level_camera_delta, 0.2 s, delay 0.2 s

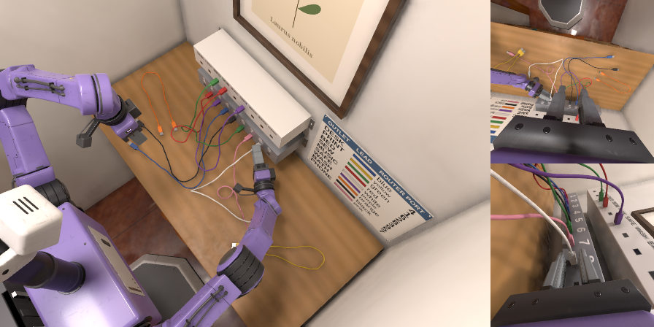R 51 1109 539, -17 0 99, 0 -100 0, 27. L -265 797 431, 13 99 11, -62 0 78, 27. Base. Camera 1220, 1 91 40, 100 -1 0

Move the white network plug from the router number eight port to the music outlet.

R499495451 L500500499
